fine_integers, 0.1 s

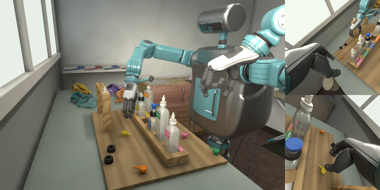R 544 12 137, -1 1 -100, 57 82 0, 38, tips 15 20 124, 24 74 125, 6 73 125. L 387 347 312, -6 -20 -98, -95 30 0, 25, tips 15 -19 124, 15 -74 125, 7 -44 74. Base. Camera 749 745 447, -32 -90 -28, -94 33 2
54415,1172,13675,-9259,-29875,-34,3818,1483,2013,12405,2350,7356,12536,607,7306,12522,38650,34699,31177,17539,-23964,1845,2537,1484,-1873,12414,1494,-7445,12519,658,-4374,7415,0,0,0

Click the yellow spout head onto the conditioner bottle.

56129,-428,9575,-10194,-29658,-81,3822,1499,1935,12427,2347,7364,12534,603,7313,12518,38629,34686,31208,17539,-23964,1849,2514,1463,-1848,12413,1478,-7430,12493,657,-4385,7360,1,5,2
